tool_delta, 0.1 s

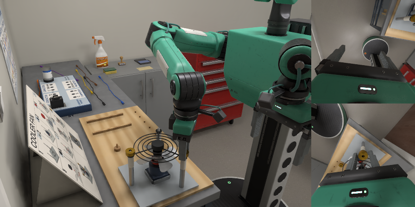R 86 446 581, 1 100 0, -31 0 -95, 37. L 284 342 473, 0 100 0, -45 0 89, 110. Base. Camera 605, 0 44 90, 100 -1 0

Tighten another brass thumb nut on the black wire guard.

R499499500500499443500 L500500500 B500500500
